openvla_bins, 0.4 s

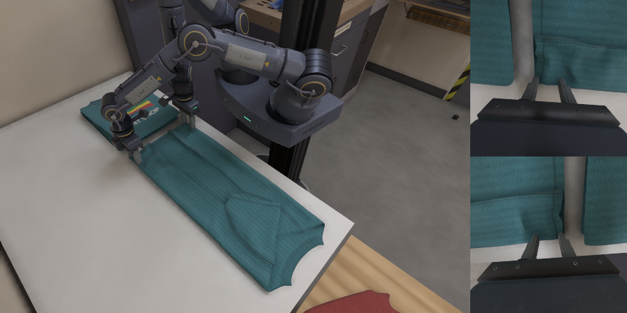R -186 -135 1090, -1 66 75, -72 -52 45, 40. L -357 2 970, 0 66 75, 72 52 -45, 40. Base. Camera 756, 0 -66 -75

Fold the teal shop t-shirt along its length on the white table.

128 128 130 128 128 128 92 127 130 129 128 128 128 92 128 128 128
